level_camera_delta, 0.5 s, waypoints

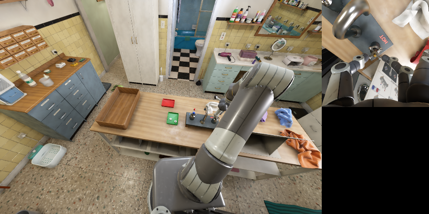R 489 747 530, 0 100 0, 82 0 57, 36, tips 0 -31 176, 30 125 157, 0 29 178, -30 125 157. Base. Camera 924, 0 77 63, 100 0 0

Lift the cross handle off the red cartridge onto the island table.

R500527499500500500501t500500500i500499501m500500500r500499501 B500500500
